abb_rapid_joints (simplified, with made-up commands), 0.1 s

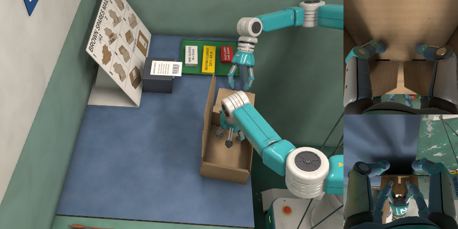R joints 33 57 -29 101 94 -71 -95, 465 -240 830, 10 64 -76, -63 64 45, 54, tips 0 -34 123, 34 0 123, 0 33 124, -34 0 123. L joints 82 16 -78 64 95 -65 -83, 496 -62 805, -6 -34 -94, 80 55 -25, 68, tips 0 40 123, 40 0 123, 0 -42 123, -42 0 123. Torso joints 381. Base. Camera 641 736 1821, 5 -64 -77, -100 -7 0
T_ROB_R: MoveAbsJ [33.4,56.6,-28.6,100.9,93.9,-71.2,-95.0], v10, fine, tool0;
T_ROB_R: g_MoveTo 53.6;
T_ROB_R: Set_thumb [0.0,-33.8,123.0];
T_ROB_R: Set_index [33.6,0.0,123.3];
T_ROB_R: Set_middle [0.0,33.2,123.6];
T_ROB_R: Set_ring [-33.9,0.0,123.5];
T_ROB_L: MoveAbsJ [82.2,16.0,-77.7,64.3,95.3,-64.7,-83.5], v10, fine, tool0;
T_ROB_L: g_MoveTo 68.3;
T_ROB_L: Set_thumb [0.0,39.9,122.7];
T_ROB_L: Set_index [40.4,0.0,122.8];
T_ROB_L: Set_middle [0.0,-41.8,123.4];
T_ROB_L: Set_ring [-41.9,0.0,123.3];
Set_torso [381.2];
Set_base [0.0,0.0,0.0];

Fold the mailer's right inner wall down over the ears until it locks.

T_ROB_R: MoveAbsJ [33.5,56.5,-28.6,100.8,93.9,-71.2,-94.9], v10, fine, tool0;
T_ROB_R: g_MoveTo 53.4;
T_ROB_R: Set_thumb [0.0,-33.9,123.0];
T_ROB_R: Set_index [33.8,0.0,123.3];
T_ROB_R: Set_middle [0.0,33.4,123.5];
T_ROB_R: Set_ring [-34.0,0.0,123.4];
T_ROB_L: MoveAbsJ [81.5,15.9,-77.8,63.7,95.4,-64.5,-83.9], v60, fine, tool0;
T_ROB_L: g_MoveTo 73.0;
T_ROB_L: Set_thumb [0.0,45.7,123.9];
T_ROB_L: Set_index [42.8,0.0,123.6];
T_ROB_L: Set_middle [0.0,-41.0,123.5];
T_ROB_L: Set_ring [-40.9,0.0,122.3];
